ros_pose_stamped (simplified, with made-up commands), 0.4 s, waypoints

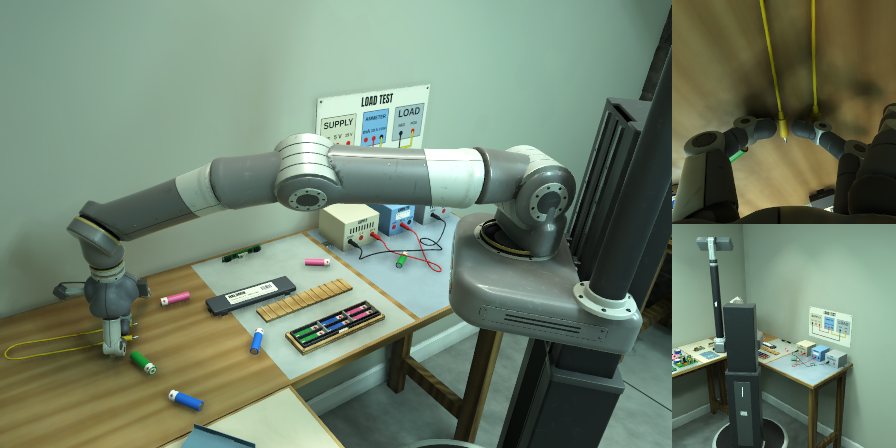R 794 156 7, 4 -10 -99, 37 -92 11, 18, tips 0 -21 158, 30 125 157, 0 20 160, -30 125 157. Base. Camera 217 895 753, 17 -87 -47, -97 -23 6
pose: {position: {x: 0.7941, y: 0.1563, z: 0.0068}, orientation: {x: 0.980, y: 0.190, z: 0.011, w: 0.053}}
gripper: {position: 0.0176}
thumb: {thumb_x: 0.0000, thumb_y: -0.0213, thumb_z: 0.1581}
index: {index_x: 0.0303, index_y: 0.1249, index_z: 0.1567}
middle: {middle_x: 0.0000, middle_y: 0.0196, middle_z: 0.1603}
ring: {ring_x: -0.0303, ring_y: 0.1246, ring_z: 0.1571}
base: {forward: 0.0000, left: 0.0000, turn_left: 0.000}

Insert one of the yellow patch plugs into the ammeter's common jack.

pose: {position: {x: 0.7943, y: 0.1565, z: 0.0069}, orientation: {x: 0.980, y: 0.190, z: 0.011, w: 0.053}}
gripper: {position: 0.0044}
thumb: {thumb_x: 0.0000, thumb_y: -0.0153, thumb_z: 0.1581}
index: {index_x: 0.0303, index_y: 0.1248, index_z: 0.1568}
middle: {middle_x: 0.0000, middle_y: 0.0116, middle_z: 0.1604}
ring: {ring_x: -0.0303, ring_y: 0.1239, ring_z: 0.1572}
base: {forward: 0.0001, left: 0.0000, turn_left: 0.000}
